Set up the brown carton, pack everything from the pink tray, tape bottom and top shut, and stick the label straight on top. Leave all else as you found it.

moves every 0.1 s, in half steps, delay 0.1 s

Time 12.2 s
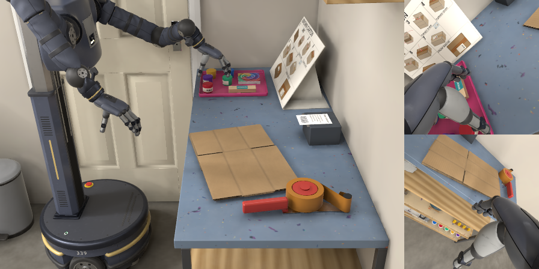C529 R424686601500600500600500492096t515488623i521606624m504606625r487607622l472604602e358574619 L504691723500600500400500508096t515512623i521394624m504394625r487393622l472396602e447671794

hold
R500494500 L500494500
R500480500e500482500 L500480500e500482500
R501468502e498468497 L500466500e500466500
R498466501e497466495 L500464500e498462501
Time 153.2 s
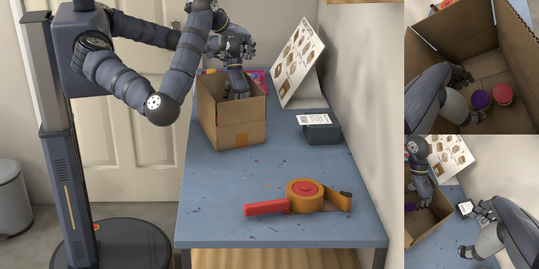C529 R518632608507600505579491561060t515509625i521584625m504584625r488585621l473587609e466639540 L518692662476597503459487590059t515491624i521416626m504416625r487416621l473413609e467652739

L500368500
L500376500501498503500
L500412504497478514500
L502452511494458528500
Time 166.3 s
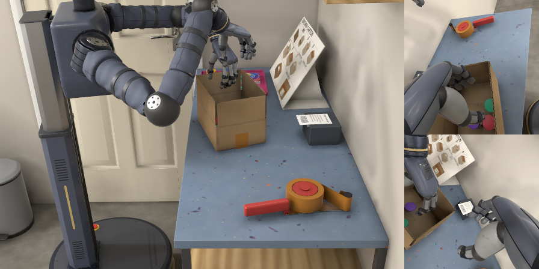C529 R518632607507600505579491561060t515509625i521584625m504584625r488585621l473587609e466639540 L506662646478598497435488575058t515490624i521416625m504417625r487416621l472414609e472629741

L526482574496438492500
L529494590498438495500
L532500599500438496500
L533506606499438497500
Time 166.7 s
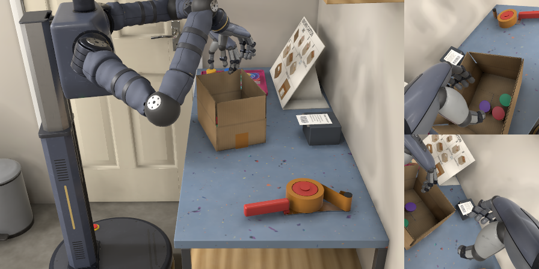C529 R518632608507600505579491561060t515509625i521584625m504584625r488585621l473587609e466639540 L512658662488598487408494538058t515490624i521416625m504417625r487416621l472414609e466628754

L531510612499438497500
L530516620501438498500e458502557
L529520624501436498500e456502554
L526524625501438498500e459506547
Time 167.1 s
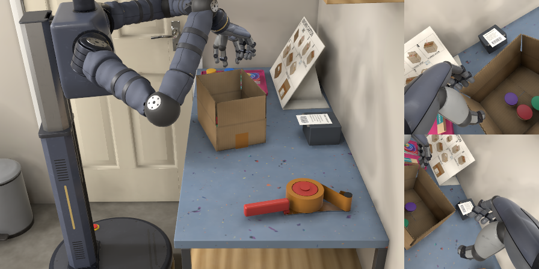C529 R518631608507600505579491561060t515509625i521584625m504584625r488585621l473587609e465639539 L518661687497598482400496492058t515490624i521416625m504417625r487416621l472414609e457628766

L524528626500438500500e458510544
L525526629500438500500e460508539
L521530627501440498500e462506535
L515536627501442498500
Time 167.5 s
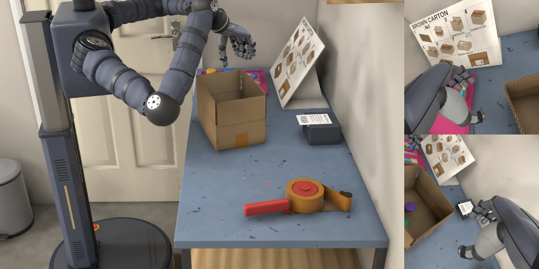C529 R518632608507600505579491561060t515509625i521584625m504584625r488585621l473587609e466639540 L524666715506598482415496448058t515490624i521416625m504417625r487416621l472414609e448630774

L513536626501442498500
L511538626499442497500
L509540625498442499500
L505544624500440500500e481508512
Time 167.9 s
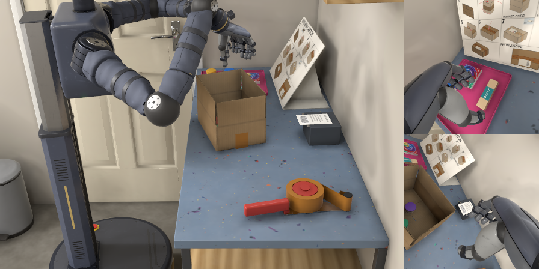C529 R518632608507600505579491561060t515509625i521584625m504584625r488585621l473587609e466639540 L526674742515598486445497417058t515490624i521416625m504417625r487416621l472414609e441634779

L502546622501440498500e486508508
L498550621499440497500e487514506
L496554616496442499500e493518502
L494556602494446498500e499518497
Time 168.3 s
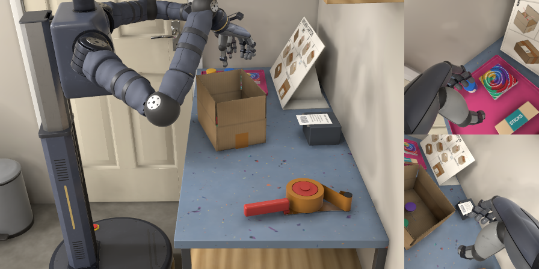C529 R518632608507600505579491561060t515509625i521584625m504584625r488585621l473587609e466639540 L526685769520598492486495401058t515490624i521416625m504417625r487416621l472414609e438636780

L492556585492450499500
L492556561489458500500
L494552540489466500500
L497532520494480500500
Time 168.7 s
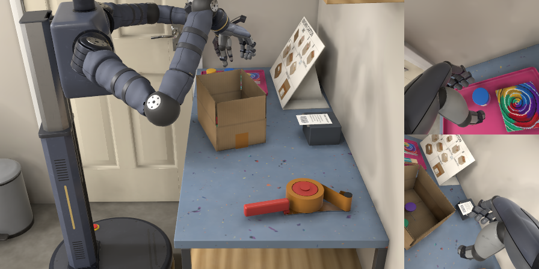C529 R518632608507600505579491561060t515509625i521584625m504584625r488585621l473587609e466639540 L524697786523597493521488403058t515490624i521416625m504417625r487416621l472414609e440641778

L498510506498492499500
hold
hold
L502520501
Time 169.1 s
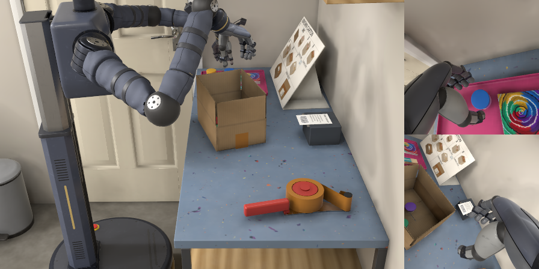C529 R518632608507600505579491561060t515509625i521584625m504584625r488585621l473587609e466639540 L524700787524597492527486405058t515490624i521416625m504417625r487416621l472414609e440642778

L501542503
L500546500
L500536500
L500530500
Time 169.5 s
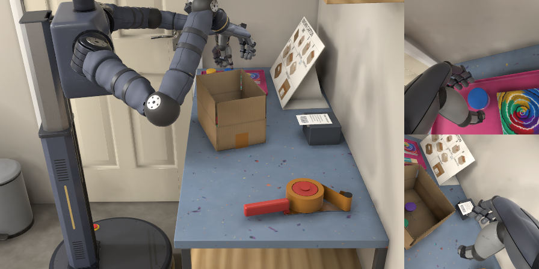C529 R518632608507600505579491561060t515509625i521584625m504584625r488585621l473587609e466639540 L524707787524597492527486405058t515490624i521416625m504417625r487416621l472414609e441645776

L498528499
L500518500
hold
hold
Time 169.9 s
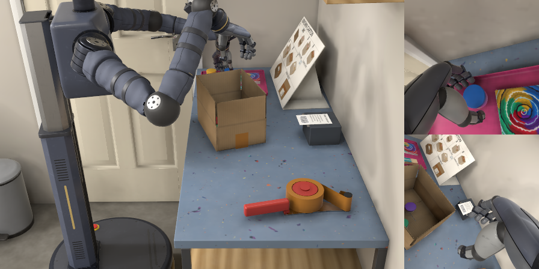C529 R518632608507600505579491561060t515509625i521584625m504584625r488585621l473587609e466639540 L524712787524597493527486405058t515490624i521416625m504417625r487416621l472414609e441647776

hold
Lt500493500i500505500m500505500r500505500l500504500
hold
Li500505500m500505500r500505500l500504500
Lt500496500i500505500m500505500r500505500l500503500
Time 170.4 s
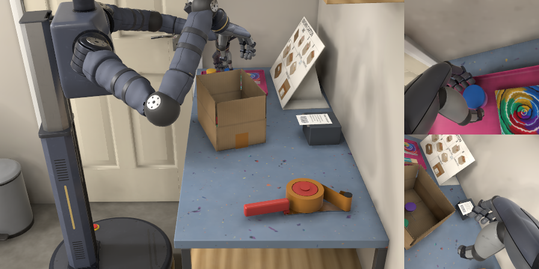C529 R518632608507600505579491561060t515509625i521584625m504584625r488585621l473587609e466639540 L524712787524597493527486405048t515484624i521421625m504421625r487421621l472418610e441647776

Lt500496500i500505500m500505500r500505500l500503500
Li500505500m500505500r500505500l500504500
Lt500501500i499500500m500505500r500505500
Lt500499500i499501500m501500500r500505500l500505500
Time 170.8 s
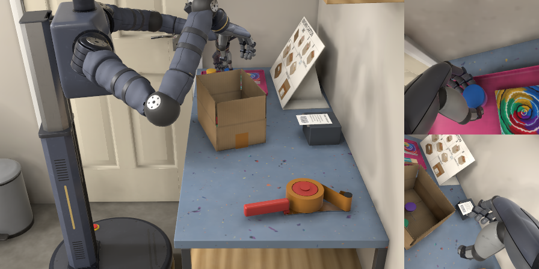C529 R518632608507600505579491561060t515509625i521584625m504584625r488585621l473587609e466639540 L524712788524597493527486405042t515483625i521425626m504426625r487427621l472422610e441647776

Lt501491498i500504499m500501499l500506500
Lt501481496i500509498m500502499
Lt502477495i500512498m500505499
Lt501480496m500506499
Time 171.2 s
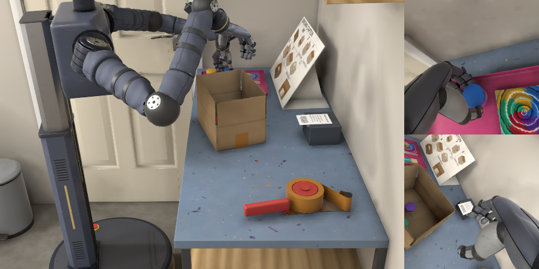C529 R518632608507600505579491561060t515509625i521584625m504584625r488585621l473587609e466639540 L524712788524597493527486405039t515479624i521425625m504426625r487430621l472428610e441647776

L500492500i499513498m500507499r500501500l500501500
L500480500
L501460492497514501500e495476513
L503438474492536505500m501507498
